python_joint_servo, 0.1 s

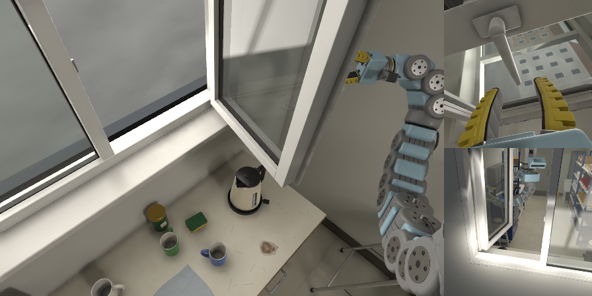R joints 93 22 4 19 113 -35 -126, 349 -502 1621, 96 28 0, 0 0 100, 56. Torso joints 501. Base. Camera 469 225 2040, 17 -63 -76, -96 -28 2
arm.servo_j([1.631, 0.390, 0.061, 0.325, 1.965, -0.604, -2.200])
arm.gripper.move(0.056)
torso.move(0.501)
base.move(0.000, 0.000, 0.000)

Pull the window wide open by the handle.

arm.servo_j([1.681, 0.389, 0.080, 0.327, 1.991, -0.604, -2.195])
arm.gripper.move(0.055)
